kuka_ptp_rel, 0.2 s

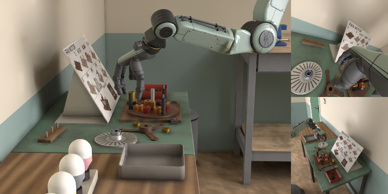R joints -25 17 89 -35 -89 63, 637 130 141, 3 -2 -100, 72 -69 3, 56, tips 19 18 149, 31 93 150, 8 93 150, -14 48 80. Torso joints 772. Base. Camera 529 1663 511, 4 -97 -25, -100 -4 -1

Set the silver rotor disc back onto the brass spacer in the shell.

PTP_REL {A1 -1.07, A2 2.94, A3 -4.72, A4 4.18, A5 6.35, A6 -8.48}
GRIP(51.3)
SET_thumb({thumb_x 0.5, thumb_y 3.2, thumb_z -0.5})
SET_index({index_x -0.5, index_y -2.3, index_z -0.5})
SET_middle({middle_x 0.0, middle_y -1.9, middle_z -0.5})
SET_ring({ring_x 0.0, ring_y 0.0, ring_z -1.5})
